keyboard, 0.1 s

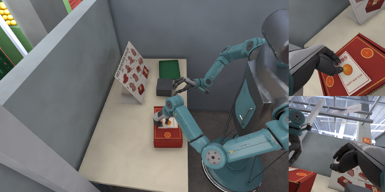R 123 799 761, -85 34 -42, -45 -87 21, 19, tips 15 30 125, 21 63 125, 4 64 125. L 29 852 551, 25 97 5, 97 -25 -5, 17, tips 15 -33 125, 21 -66 127, 4 -65 127. Base. Camera 952, -7 74 67, 100 10 0

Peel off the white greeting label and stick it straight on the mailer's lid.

R> x1 L> d11 r1 s1 index 0 2 0 middle 1 2 -1
